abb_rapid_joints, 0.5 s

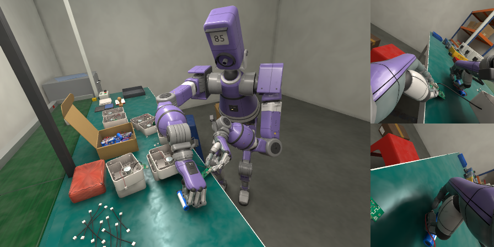R joints 126 13 -87 56 80 -47 -22, 750 12 3, 31 -14 -94, 48 87 3, 3, tips 18 34 106, 18 60 108, 6 43 74, -10 40 66. L joints 62 9 -48 122 -38 -89 127, 585 19 28, 83 -42 -37, -45 -89 1, 7, tips 16 -42 124, 15 -75 126, 5 -54 123, -10 -40 66. Torso joints 196. Camera 1087 201 479, -79 -42 -45, -42 90 -9
T_ROB_R: MoveAbsJ [126.0,13.0,-86.7,56.3,80.0,-47.4,-22.3], vmax, fine, tool0;
T_ROB_R: g_MoveTo 2.8;
T_ROB_R: Set_thumb [17.8,33.9,106.5];
T_ROB_R: Set_index [18.4,60.0,108.0];
T_ROB_R: Set_middle [6.3,43.3,73.9];
T_ROB_R: Set_ring [-10.0,40.2,66.1];
T_ROB_L: MoveAbsJ [62.3,9.0,-47.6,122.3,-38.2,-89.1,126.5], vmax, fine, tool0;
T_ROB_L: g_MoveTo 7.4;
T_ROB_L: Set_thumb [16.0,-42.3,123.7];
T_ROB_L: Set_index [15.4,-75.5,126.3];
T_ROB_L: Set_middle [4.7,-53.9,123.5];
T_ROB_L: Set_ring [-9.9,-40.2,66.3];
Set_torso [195.9];

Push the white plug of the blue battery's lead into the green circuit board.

T_ROB_R: MoveAbsJ [126.7,9.0,-85.8,49.5,83.9,-52.1,-36.6], vmax, fine, tool0;
T_ROB_R: g_MoveTo 2.7;
T_ROB_R: Set_thumb [17.7,34.0,106.7];
T_ROB_R: Set_middle [6.2,43.3,74.0];
T_ROB_R: Set_ring [-10.0,40.2,66.2];
T_ROB_L: g_MoveTo 0.0;
T_ROB_L: Set_thumb [15.5,-49.0,121.2];
T_ROB_L: Set_index [15.0,-71.2,125.8];
T_ROB_L: Set_middle [5.1,-52.5,122.7];
T_ROB_L: Set_ring [-9.9,-40.0,65.6];
